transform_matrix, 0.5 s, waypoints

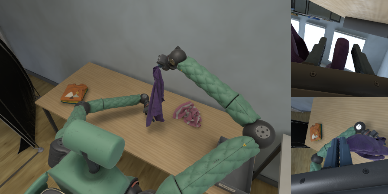R 753 61 639, 38 62 -68, 45 -77 -45, 4. L 761 62 119, -47 -84 -26, 87 -49 -1, 51. Base. Camera -149 -352 1332, 62 35 -70, 50 -86 1
right matrix: 0.807 0.452 0.381 0.753 0.136 -0.769 0.625 0.061 0.575 -0.452 -0.682 0.639; gripper: 0.004
left matrix: 0.118 0.874 -0.472 0.761 0.227 -0.486 -0.844 0.062 -0.967 -0.007 -0.256 0.119; gripper: 0.051
base: 0.000 0.000 0.000

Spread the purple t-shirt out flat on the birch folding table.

right gripper: 0.005
left matrix: 0.119 0.874 -0.471 0.756 0.227 -0.486 -0.844 0.052 -0.967 -0.006 -0.256 0.116; gripper: 0.040
